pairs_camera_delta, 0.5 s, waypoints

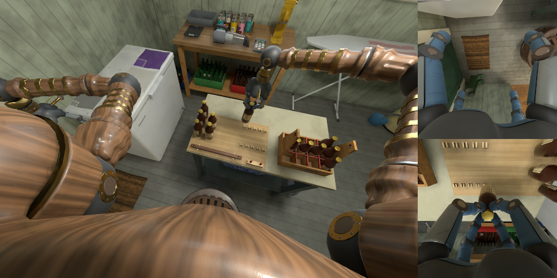R 251 -200 813, 0 46 89, -50 -77 40, 20, tips 0 -18 178, 20 -1 178, 0 21 178, -20 0 178. L -739 -43 741, 0 47 89, 90 -39 21, 195, tips 0 110 179, 110 0 179, 0 -110 179, -110 0 179. Base. Camera 875, 0 -46 -89

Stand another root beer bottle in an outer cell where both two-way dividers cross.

R: position x=+187 y=+41 z=-54 rotation rx=-0.4 ry=+0.1 rz=+0.0 grip=-15 thumb thumb_x=+0 thumb_y=+23 thumb_z=-15 index index_x=-34 index_y=+2 index_z=-24 middle middle_x=-1 middle_y=-35 middle_z=-25 ring ring_x=+36 ring_y=+0 ring_z=-25 | L: position x=+0 y=+0 z=+0 rotation rx=+0.0 ry=-0.1 rz=+0.1 | base forward=+0 left=+0 turn_left=+0.0
